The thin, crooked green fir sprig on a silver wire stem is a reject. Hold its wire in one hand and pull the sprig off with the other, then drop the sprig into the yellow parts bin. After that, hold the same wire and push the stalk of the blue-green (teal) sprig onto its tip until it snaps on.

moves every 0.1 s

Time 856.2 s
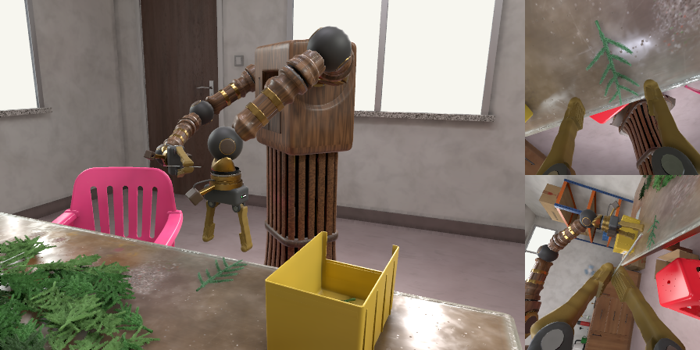C513 R449559530549500413500600500000e446528646 L481586456500600500414500551087e540482477

hold
L504498500
hold
hold
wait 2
L501504501500498500505
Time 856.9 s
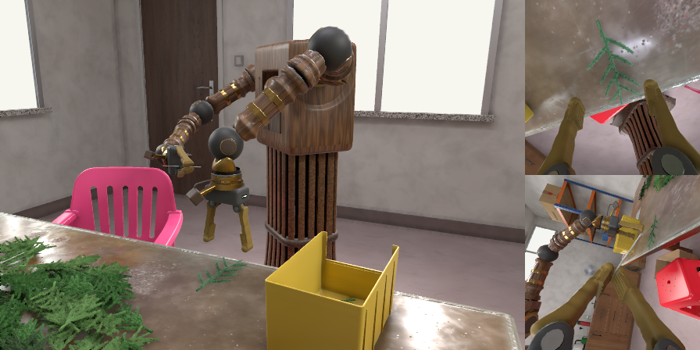C513 R449559530549500413500600500000e446528646 L482586456500600500414500551087e541482477

L500511501500496500500
L498524502500493500500
L496534503499491500500
L497538504499491500500
L497535503499492500500
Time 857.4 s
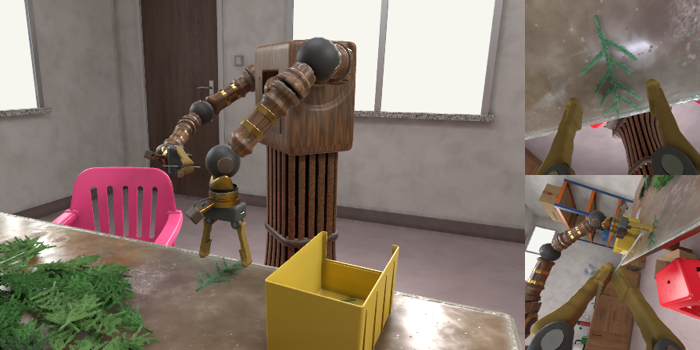C513 R449559530549500413500600500000e446528646 L480597457500600500410500543092e535487478

L499525503
L501516502
hold
hold
L502501501500500500490
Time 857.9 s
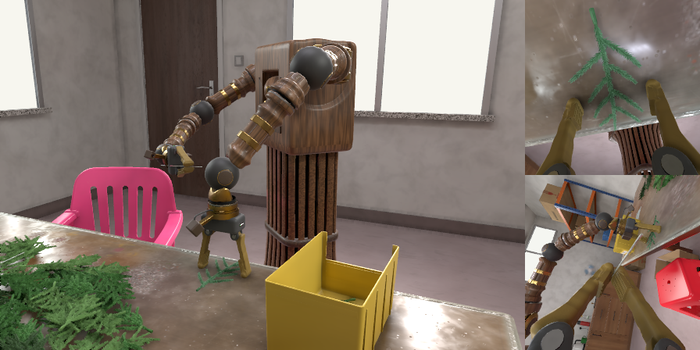C513 R449559530549500413500600499000e446528646 L479602457500600500408500540092e531491479

L502501501500500500490
L502501501500500500490
L502502501500500500475
Le483511506
hold
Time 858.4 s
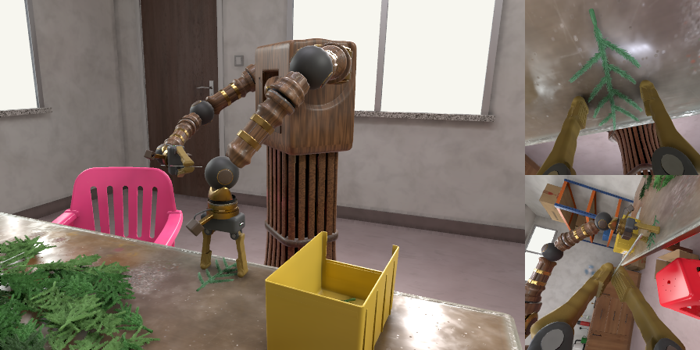C513 R449559531549500413500600499000e446528646 L479601457500600500408500540076e531491479

hold
hold
hold
hold
hold
hold
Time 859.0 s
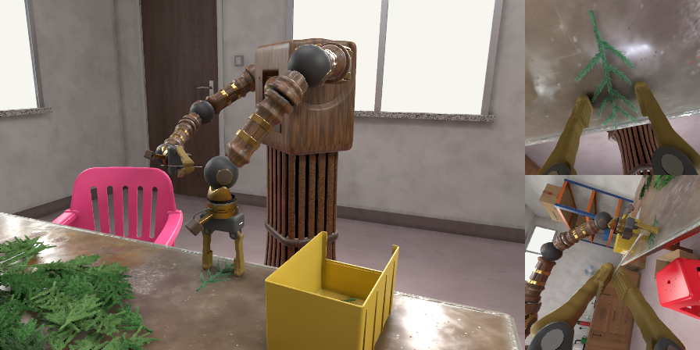C513 R449559531549499413500600499000e446528646 L479601457500600500408500540064e530490480

L504499501
L504494501
L505485504500502500500
L506473508500504500500
L507462519500510500500
